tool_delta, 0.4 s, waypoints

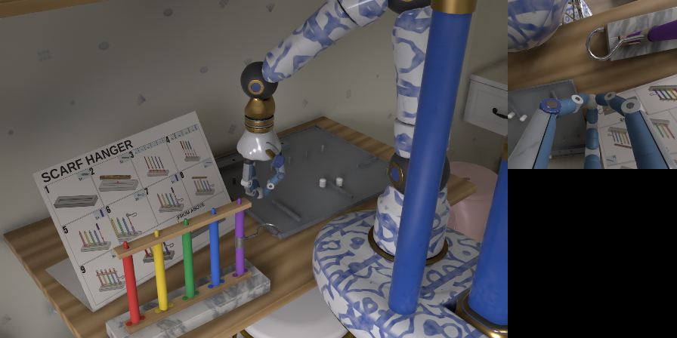R 12 662 1077, 0 100 1, -100 0 9, 12, tips 0 -14 146, 11 7 146, -13 7 146. Base. Camera 834, 0 49 87, 100 0 0

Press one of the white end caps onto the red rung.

R608588446501501490488t500511495i487492493m512493493 B500500500
